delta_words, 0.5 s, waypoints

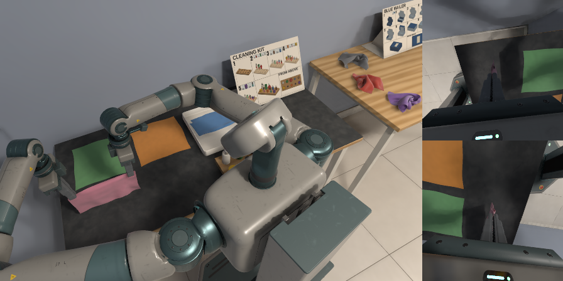R -336 834 591, -7 100 -4, 44 0 -90, 3. L -527 833 497, 7 100 3, -44 0 90, 2. Base. Camera 1810, -3 75 66, 100 4 0

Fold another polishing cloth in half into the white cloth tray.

R right 25 up 20 away 36 tipaway 1 tipleft 1 open 1 L right 25 up 20 away 36 tipaway 1 open 1 B500500500
